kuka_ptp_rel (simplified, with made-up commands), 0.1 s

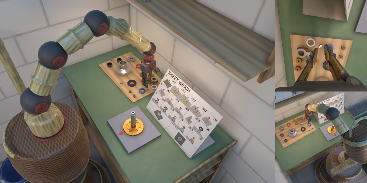R joints -11 36 26 74 1 43 -94, 689 135 75, 0 1 -100, -97 -26 0, 26. Torso joints 227. Base. Camera 128 -777 1104, 33 61 -72, 88 -47 0

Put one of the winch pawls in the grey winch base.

PTP_REL {A1 0.01, A2 -0.03, A3 0.02, A4 0.01, A5 -0.08, A6 -0.02, A7 8.52}
GRIP(21.0)
